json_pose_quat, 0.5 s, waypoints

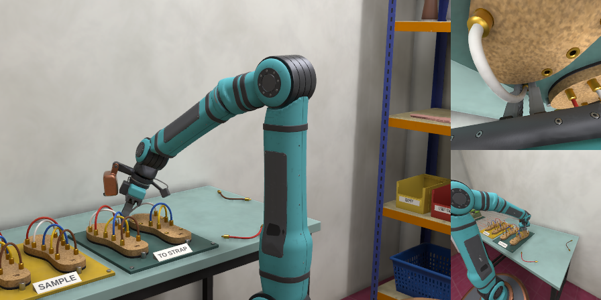R 594 156 29, 21 37 -90, -88 48 0, 10. Camera -980 1003 627, 77 -61 -21, -62 -79 1
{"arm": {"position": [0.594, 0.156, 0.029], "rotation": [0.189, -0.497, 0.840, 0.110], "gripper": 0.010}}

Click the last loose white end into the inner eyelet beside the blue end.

{"arm": {"position": [0.592, 0.154, 0.072], "rotation": [0.079, -0.719, 0.686, 0.081], "gripper": 0.000}}
